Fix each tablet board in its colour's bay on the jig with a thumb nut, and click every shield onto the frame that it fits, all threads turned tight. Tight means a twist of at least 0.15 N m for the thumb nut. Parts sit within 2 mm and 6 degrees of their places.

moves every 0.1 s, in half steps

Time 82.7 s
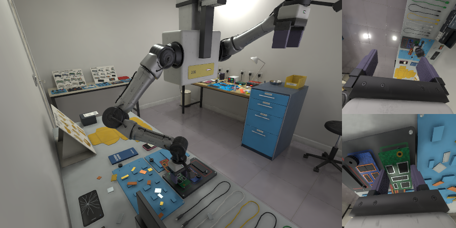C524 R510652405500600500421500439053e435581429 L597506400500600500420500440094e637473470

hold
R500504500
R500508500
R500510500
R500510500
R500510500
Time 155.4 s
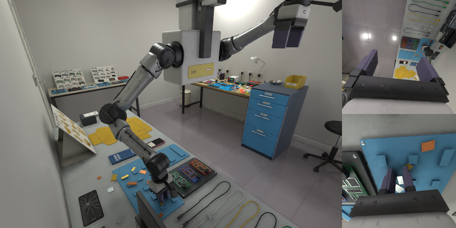C524 R491659382508599492429500429021e431579434 L597506400500600500420500440094e637473470

hold
hold
hold
hold
hold
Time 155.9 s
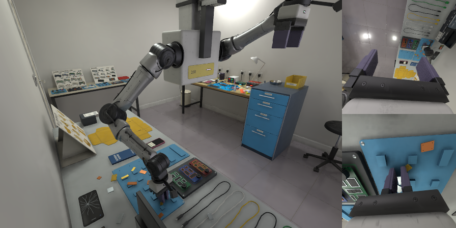C524 R491659382508599492429500429012e431579434 L597506400500600500420500440094e637473470

hold
hold
hold
R500482503
R503462506500502500500
R511442517500504500500
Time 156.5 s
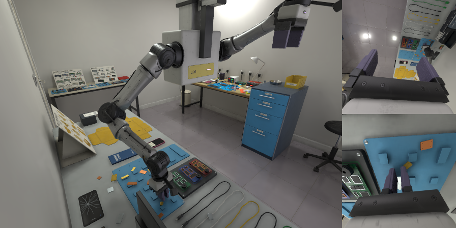C524 R491656383508599492429500430012e429577434 L598506400500600500420500440094e637473470

R525440537500506500500
R543460567500508500500
R556486587500510500500
R562500596500510500500
R558502589500508500500
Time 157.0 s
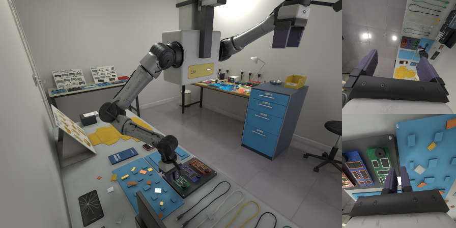C524 R502647400507599491424500435012e429581441 L598506400500600500420500440094e637473470

R547508572500508500500
R534516553500506500500
R519526529500504500500
R507530510
R500520500
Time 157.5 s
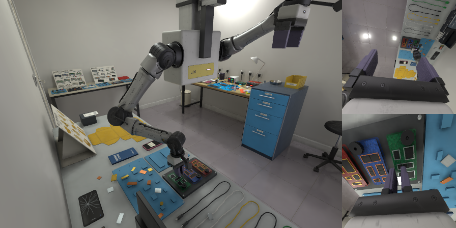C524 R510652412507599491421500439012e434587449 L597506400500600500420500440094e637473470

hold
hold
hold
R500500500
hold
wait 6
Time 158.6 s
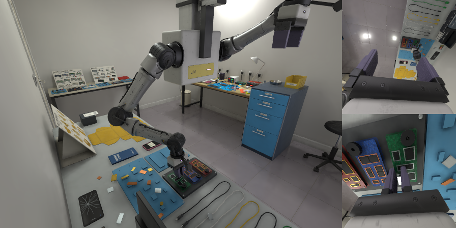C524 R510653412507599491421500439012e434588449 L597506400500600500420500440094e637473470

hold
hold
hold
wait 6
R500506500503500500500
R501510499506498500500
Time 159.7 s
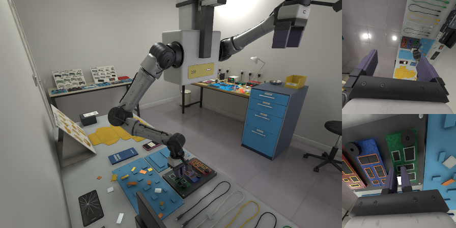C524 R510654412507599492421501439012e434588449 L597506400500600500420500440094e637473470

R501510499
R501508499500498500510
R500506503500500500505
R500502500500500500500
hold
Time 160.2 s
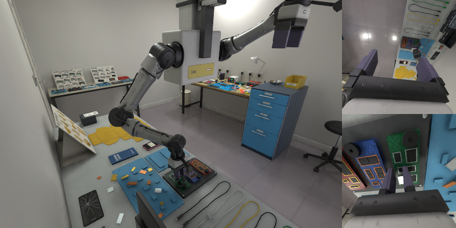C524 R510655412507600493422501438017e435588448 L598506400500600500420500440094e637473470

hold
hold
hold
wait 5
R499496501
R499490501500500500489
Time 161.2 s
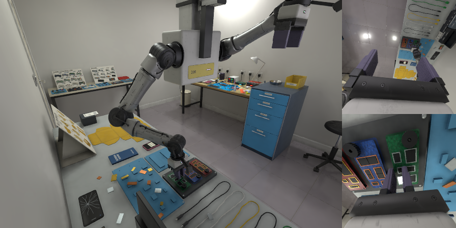C524 R510655412507600493422501438017e435588448 L598506400500600500420500440094e637473470

hold
hold
R501500499
hold
hold
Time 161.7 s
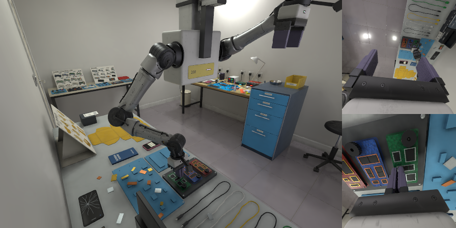C524 R510654412507600493422501438002e435588448 L597506400500600500420500440094e637473470

R499500501
R496500507504500504500
R490500513508502509500
R490502513510502510500
R490504513508502509500
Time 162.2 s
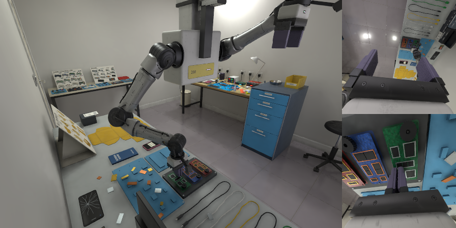C524 R508654414501600499421500439002e435588447 L597506400500600500420500440094e637473470

R493506507506502506500
R497508503
R500510500
R500510500
R500512500
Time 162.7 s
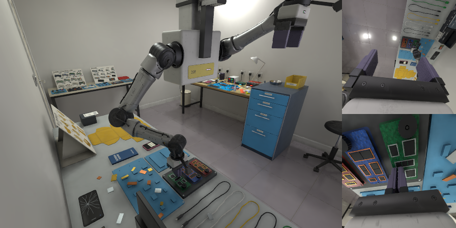C524 R508655414500600500421500439002e436588447 L597506400500600500420500440094e637473470

R500514500
hold
hold
hold
R499490501500494503500
R494466497500484506530
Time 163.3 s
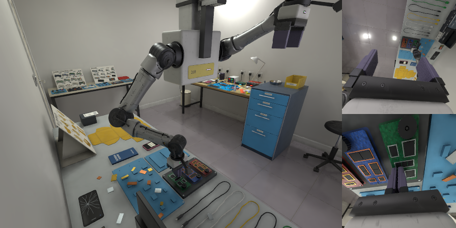C524 R507655414499600501421499438002e436588447 L597506400500600500420500440094e637473470

R475454474503464511500
R450464448504446518500
R431480431508436523500
R427492426512434524500
R431502431514438523500
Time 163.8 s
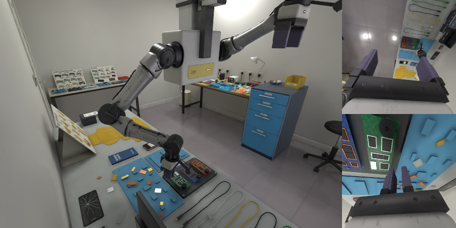C524 R495647402482598502458494409020e430576429 L597506400500600500420500440094e637473470

R440508441514444520500
R460520464512456516500
R482528484508470511500
R497522497506486506500
R500508500
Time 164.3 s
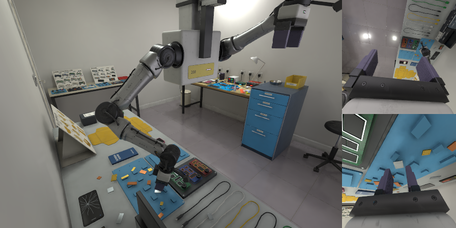C524 R486652393469595502492500400032e432573422 L598506400500600500420500440094e637473470

hold
hold
hold
hold
hold
hold
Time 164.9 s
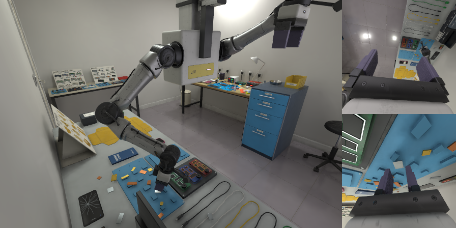C524 R486652393469595503492500400032e432573422 L597506400500600500420500440094e637473470

hold
hold
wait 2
R493516501500498500500
R487532501
R486536503
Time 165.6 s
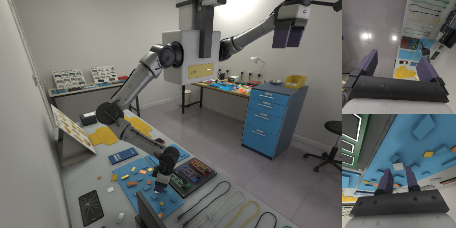C524 R484655393469595502493500400032e432574423 L597506400500600500420500440094e637473470

R492526500
R496514499
hold
R499504501
R499502501500500500481
hold
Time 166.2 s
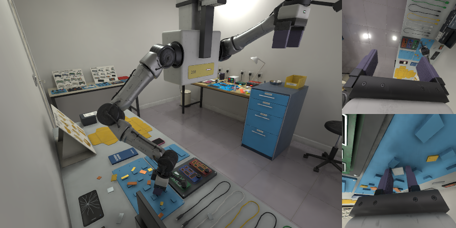C524 R483659393470595502493500400032e433575423 L597506400500600500420500440094e637473470

hold
hold
hold
hold
hold
hold
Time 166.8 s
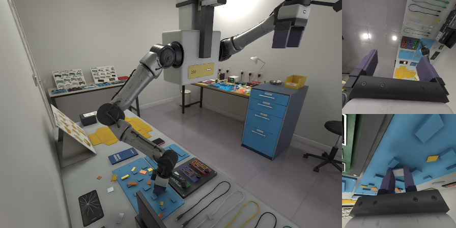C524 R483659393470595502493500400023e433575423 L597506400500600500420500440094e637473470

hold
R499478501500504500500
R504454504500514500500
R528442506499532499500
R556450512499550496500
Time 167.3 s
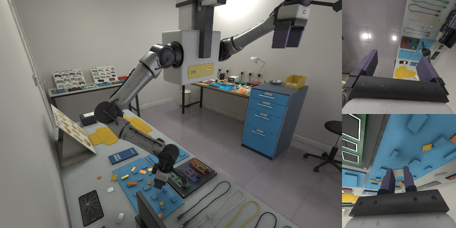C524 R487650394471596506477499403023e431573423 L597506400500600500420500440094e637473470

R582470521499562496500
R590490524500568497500e560570528
R589502523501566501500
R579508521503560503500
R551512512501546501500
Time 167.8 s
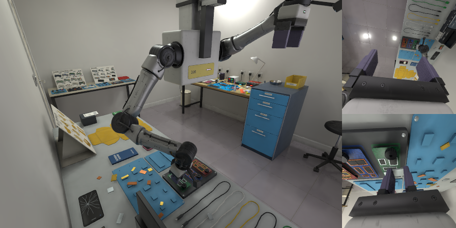C524 R508648400479596521428500430023e446588428 L598506400500600500420500440094e637473470

R523518506501532501500
R506514503501516501500
R503506500500506500500
R501500499
hold
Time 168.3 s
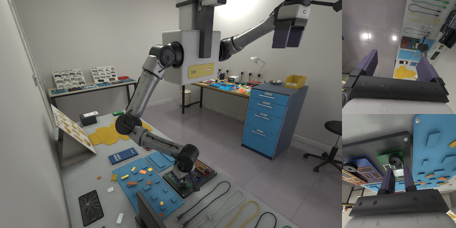C524 R510650400481595524421500439023e449591431 L597506400500600500420500440094e637473470

hold
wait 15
R500506500504500501500
R501512501507500502500
R503514500506498500500
R500514500
